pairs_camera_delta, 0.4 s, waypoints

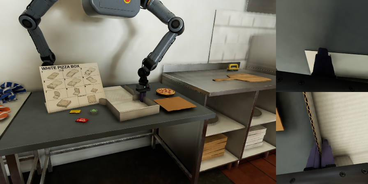R 33 60 1245, -4 95 30, -89 11 -45, 7. L -629 24 1228, 15 99 -7, 90 -11 41, 0. Base. Camera 461, 2 -95 -31

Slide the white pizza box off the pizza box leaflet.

R: position x=+0 y=+0 z=+0 rotation rx=+0.2 ry=+0.8 rz=-0.6 grip=-6 | L: position x=+0 y=+0 z=+0 rotation rx=+0.2 ry=-0.3 rz=-0.2 | base forward=+0 left=+0 turn_left=+0.0
